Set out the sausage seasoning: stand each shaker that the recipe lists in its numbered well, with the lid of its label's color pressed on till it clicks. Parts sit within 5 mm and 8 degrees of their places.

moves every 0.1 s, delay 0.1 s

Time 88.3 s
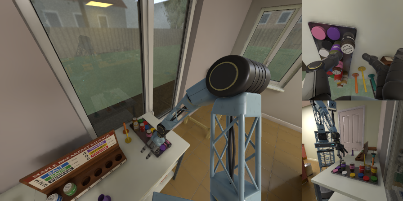C535 R511701375480597515429496429059t500457675i530624658m500540678r470623658e562533324

R503506501500501500500
hold
hold
hold
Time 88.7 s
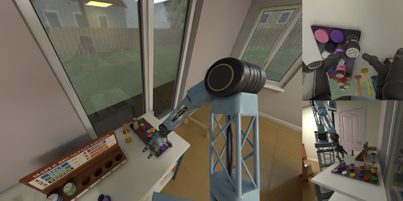C535 R512703376481597515429496430059t500457675i530624658m500540678r470623658e562534325

hold
hold
R500507500
R500515500
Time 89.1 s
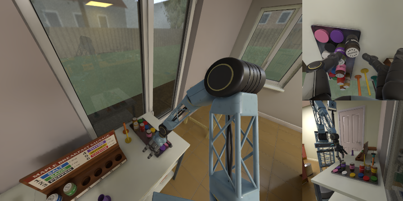C535 R512703376481597515429497430059t500457675i530624658m500540678r470623658e562533325

R500518500
R500515500
R500509499
hold
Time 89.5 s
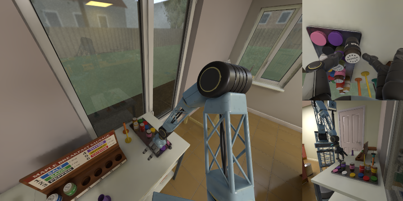C535 R512710376481597515429496430059t500457675i530624658m500540678r470623658e558537330

hold
hold
Rt500503501m500497501
R500501500t500506501m500496501
Rt500505500m500496500
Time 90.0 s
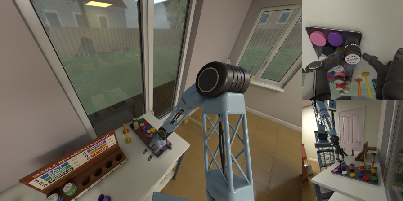C535 R512710376481597515429496430055t500459676i530624658m500538678r470623658e557537330

Rt500505500m500495500
Rt500503499m500495499r500501499
Rt500510498i500498502m500483496r500498501
R500498500t500517496i500494505m500473492r500495505
R499490499t500520494i500490508m500470490r500492506
R497480498t500521494i500491507m500470490r500492506
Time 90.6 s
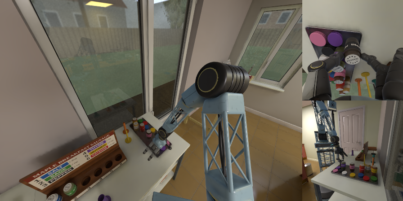C535 R512710376481597515429496430049t500462676i530622659m500534678r470619662e557537330

R490468495500498500500i500492506r500492506e507482476
R481461492500497500500i500492505r500492505e505479471
R469462487500496500500i500492505r500493505e498481472
R461469483500495500500i500492505r500495503
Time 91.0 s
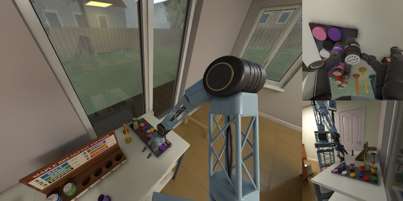C535 R506696373481597515430497428048t500463675i530609669m500534678r470608670e559529318

R454478480500493500500i500492505r500495503
R451485479500493500500i500493504r500499500
R449491477499493500500r500498501
R449495477499493501500r500497501
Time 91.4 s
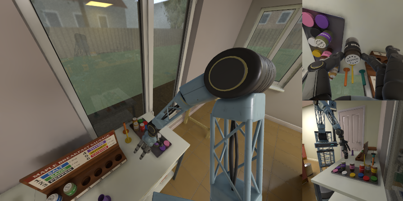C535 R487688365480597513437497422048t500463675i530601674m500534678r470604672e550525313

R450498477500492501500i500497501r500496502
R450499478500492501500
R449500477500493500500i500497501r500496502
R449500477500493500500i500497501
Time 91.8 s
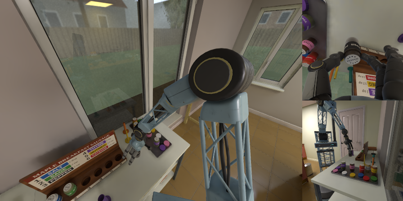C535 R466687355478597510446497416048t500463675i530597675m500534678r470600674e538527313

R449499478500493501500
R450499477500493501500
R450500478500493501500r500498501
R449500477500492500500
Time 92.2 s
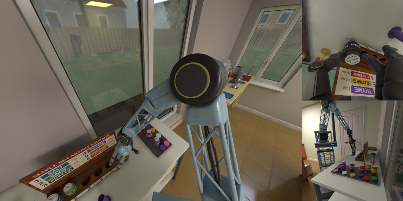C535 R445687345477597508455497411048t500463675i530595676m500534678r470597675e525530314

R449499477500492500500
R450499477500493501500
R450499477500493501500
R449499477500493501500
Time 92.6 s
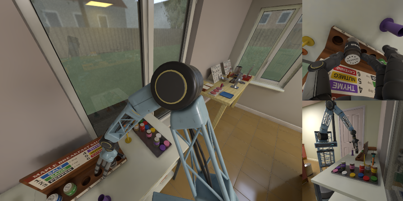C535 R423687336476597506465497407048t500463675i530595676m500534678r470596676e513535314

R449500478500493500500
R449500478500493500500e469516500
R450503477500493501500e468518500
R451506478500493501500e467520500
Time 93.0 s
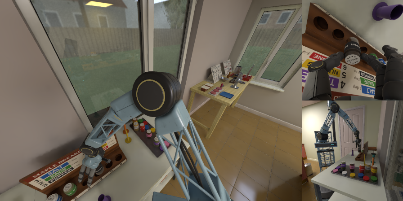C535 R402687327477597503474497403048t500463675i530595676m500534678r470596676e500541315

R456513480500493501500e467523501
R463518484500494501500e469523501
R478519489
R490516495500499501500
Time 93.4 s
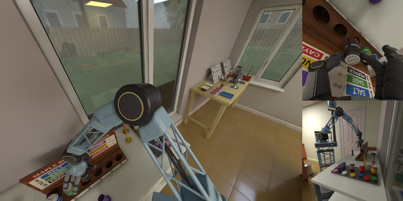C535 R386692319476597501483496402048t500463675i530595676m500534678r470596676e490549315

R499509499
hold
hold
hold
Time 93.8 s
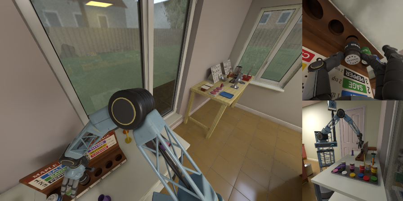C535 R383697318476597500484496401048t500463675i530595676m500534678r470596676e486552315

R500499500
hold
hold
hold
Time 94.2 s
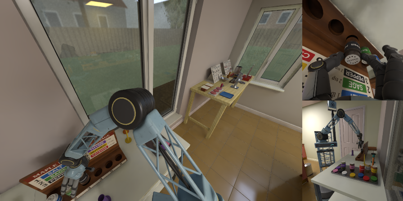C535 R383697318475597500484496401048t500463675i530595676m500534678r470596676e486552316

R500505500
R500511500
R500513500
R500512500
R501513500
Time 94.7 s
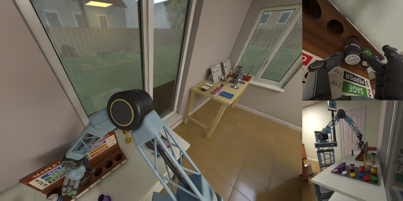C535 R383701318476597500484496401048t500463675i530595676m500534678r470596676e484554316

R501514500
R501513500
R500511499
R501506499
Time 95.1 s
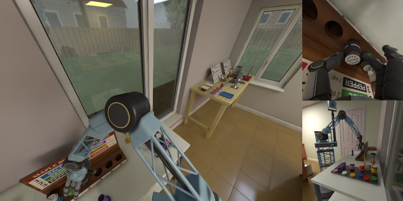C535 R383707318476597500483496401048t500463675i530595676m500534678r470596676e481557317

hold
R501500500
hold
R500501500t500515496m500477493
Rt500505499m500492498
Rt500499500m500500501
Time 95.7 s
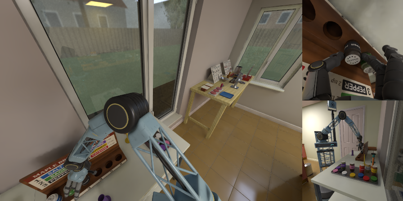C535 R383708318475597500484496401049t500463675i530595676m500535678r470596676e480558317

R500502500m500501500
Rt500499500
Rt500499500
Rt500497500m500502500
Rt500496500m500503500
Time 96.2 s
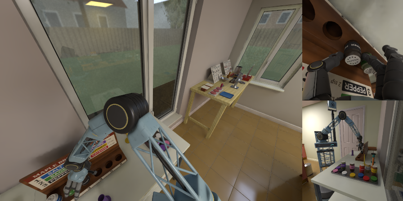C535 R383708318475597500484496401056t500459675i530595676m500538678r470596676e480558317

Rt500496500m500503500
R502495500t500498500i500510495r500509495
R504486500i500519489r500517490
R512477502i500520488r500517490
R524473506i500519487r500516489
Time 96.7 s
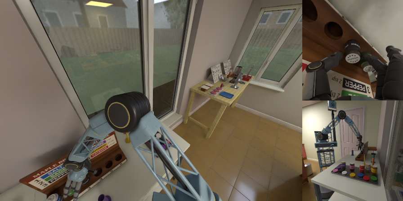C535 R384705318475597501484496401059t500457675i530607670m500540678r470607670e482556316

R537475513i500513491r500513490
R546485519i500508493r500510492
R550494523i500504497
R551499525i500502498r500503497
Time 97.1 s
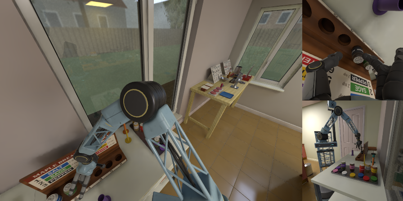C535 R402697325475597501484497401059t500457675i530623658m500540678r470623659e498545319

R550499526
R550500526500501499500
R550500528i500503497r500501499
R549500528i500503497
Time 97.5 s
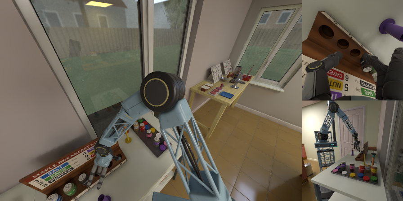C535 R421697335475597501483497402059t500457675i530621661m500540678r470624657e510542322

R549500529
R549500529
R548500529i500503497
R548500529500501500500
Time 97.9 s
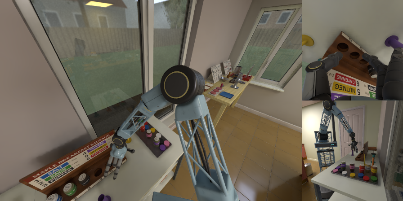C535 R441696347476597501483497402059t500457675i530620661m500540678r470624657e526539328

R548500530i500503497
R548500530i500503497
R548500531i500503497
R548500531i500507494e541503507
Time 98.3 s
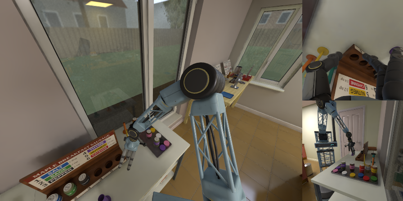C535 R464696361475597502482497402059t500457675i530618663m500540678r470624657e548540333

R548500530
R547500530500501500500i500508493
R547500531i500503497
R547500531
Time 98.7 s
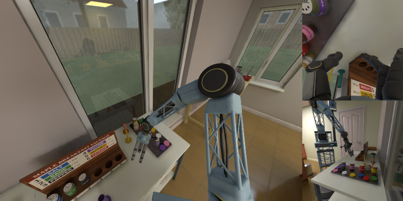C535 R481697372475597501481497402059t500457675i530625657m500540678r470624657e561541335

R548501531
R548502531500501499500
R545504530
R541508527
